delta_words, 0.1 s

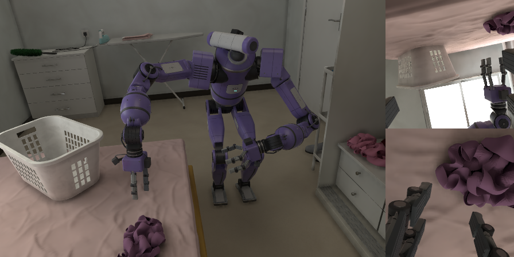R -283 748 991, -6 99 -12, -11 -13 -99, 60. L 101 750 1201, -96 25 -9, 9 1 -100, 128. Camera 1375, -3 43 90, 100 7 0

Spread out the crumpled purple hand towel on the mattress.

R down 20 L down 20
